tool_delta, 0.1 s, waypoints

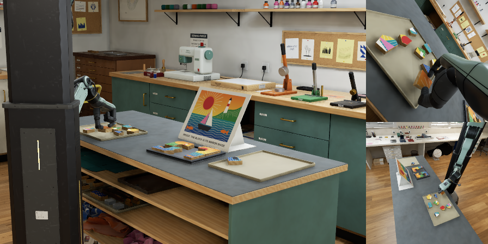R -373 548 2568, 16 98 -11, 59 0 81, 21, tips 23 28 129, 23 83 131, 8 54 76, -13 51 68. Base. Camera 599, 0 20 98, 100 0 0

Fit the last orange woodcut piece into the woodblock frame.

R424509498500500500485t500506498i501493497m500500500r500500501 B500500500
